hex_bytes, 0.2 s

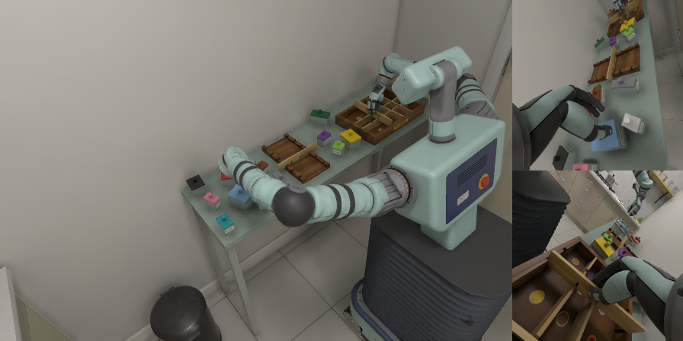R 403 909 1281, 2 100 -6, -79 -3 -61, 0, tips 12 34 104, 19 46 105, 5 45 105. L -119 834 843, 0 100 0, -19 0 -98, 26, tips 12 -20 105, 20 -59 105, 5 -58 106. Base. Camera 978, -9 68 73, 99 13 0

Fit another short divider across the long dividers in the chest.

7F57F881B7FE867804FFF8008008008008008007F67F37FC800800800800800800AF0800800800800800800800800800800800800
